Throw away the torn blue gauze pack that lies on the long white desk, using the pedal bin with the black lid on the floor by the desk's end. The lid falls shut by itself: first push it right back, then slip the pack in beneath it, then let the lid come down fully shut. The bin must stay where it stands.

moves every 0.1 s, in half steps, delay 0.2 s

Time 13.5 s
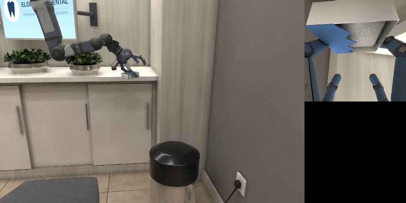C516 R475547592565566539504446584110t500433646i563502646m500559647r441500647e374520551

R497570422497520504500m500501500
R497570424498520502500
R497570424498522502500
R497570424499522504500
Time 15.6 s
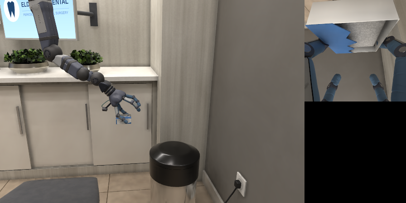C516 R473597538570571503548450573110t500433646i563502646m500559647r441500647e371522547

R500536500e500538500
R500542500e500542500
R500548500e504542499
R500548500e504540499
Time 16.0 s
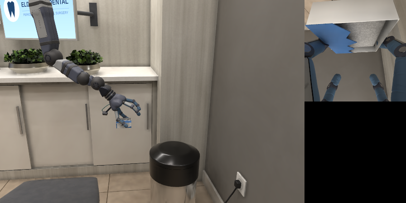C516 R473604538570571503548450573110t500433646i563502646m500559647r441500647e371529547

R500546500e504540499
R500542500e502540500
R500540500e500540500
R500540500e500540500
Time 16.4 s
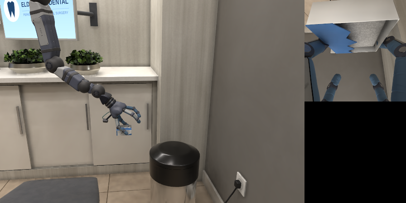C516 R473615538570571503548450573110t500433646i563502646m500559647r441500647e372538547

R498538500e498540500
R500536500e498540500
R500540500e500540500
R500540500e500540500
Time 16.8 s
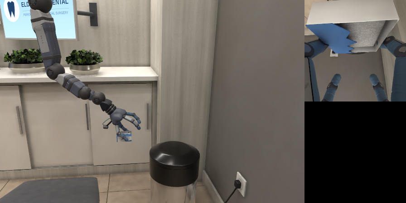C516 R473623538570571503548450573110t500433646i563502646m500559647r441500647e372547547

R500538500e500540500
R500542500e500540500
R500542500e500542500
R500542500e500542500
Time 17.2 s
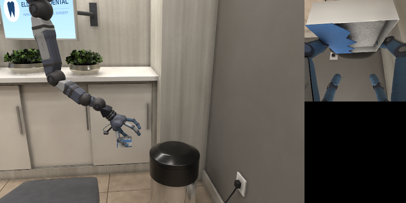C516 R473632538570571503548450573110t500433646i563502646m500559647r441500647e372556547

R500540500e500542500
R500538500e498542500
R500540500e500542500
R500542502e500540500
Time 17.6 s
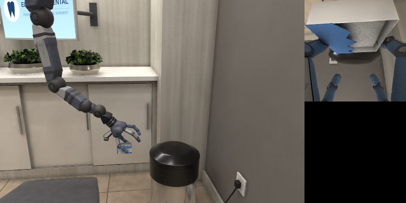C516 R473641538570571503548450573110t500433646i563502646m500559647r441500647e372565547

R500542500e502540500
R500538500e500540500
R500538500e500540500
R500540500e500540500
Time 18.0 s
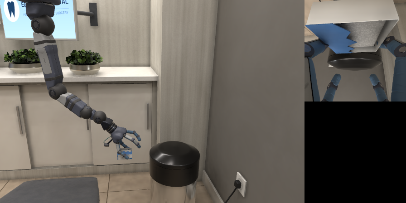C516 R473650538570571503548450573110t500433646i563502646m500559647r441500647e372574547

R500540500e500540500
R500538500e500540500
R500538500e498540500
R500540500e500542500
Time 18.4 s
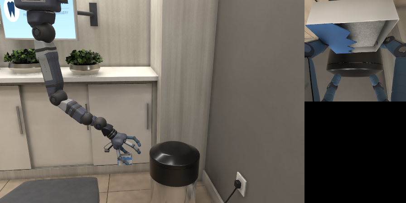C516 R473659538570571503548450573110t500433646i563502646m500559647r441500647e372582547

R500542500e500542500
R500542500e500542500
R500542500e500542500
R500538500e498542500
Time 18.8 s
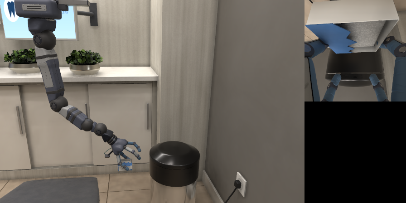C516 R473668538570571503548450573110t500433646i563502646m500559647r441500647e372592547

R500530500e494542501
R500522500e494534501
R500516500e498520500
Re500508500
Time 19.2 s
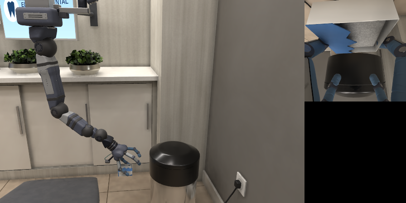C516 R473675538570571503548450573110t500433646i563502646m500559647r441500647e371600547

hold
hold
R509492483499500504500
R521482463499500508500
